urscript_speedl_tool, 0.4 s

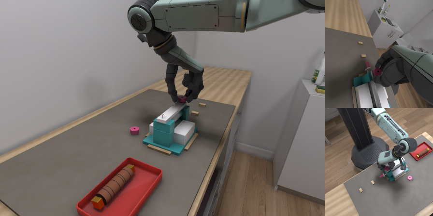R 68 208 559, -1 100 0, 95 1 32, 24, tips 19 34 148, 30 78 149, 7 76 149, -13 52 67. Camera 334, 1 41 91, 100 -2 0

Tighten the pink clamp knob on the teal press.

speedl(in_tool([0.001, 0.001, 0.000, -0.01, -0.01, -0.67]), a=5)
rq_move(189)
set_thumb([0.000, -0.010, 0.001])
set_index([0.000, 0.007, 0.000])
set_middle([0.000, 0.010, 0.000])
set_ring([0.000, 0.000, 0.000])
